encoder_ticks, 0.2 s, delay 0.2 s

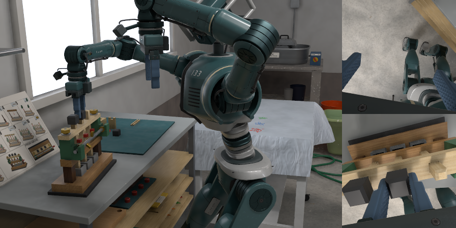R joints 111 18 -102 76 -70 90 77, 516 -69 245, 1 0 -100, -35 -94 0, 30. L joints -6 124 45 109 -43 107 -137, 299 297 419, 0 0 -100, 0 -100 0, 110. Torso joints 407. Base. Camera 432 1363 613, -16 -95 -26, -98 17 -2
3308,2255,893,2917,1249,3073,2922,30,1984,3459,2556,3293,1555,3268,485,110,407,0,0,2048

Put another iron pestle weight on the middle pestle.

3307,2254,893,2913,1251,3076,2921,42,1984,3459,2556,3293,1555,3268,485,110,407,0,0,2048
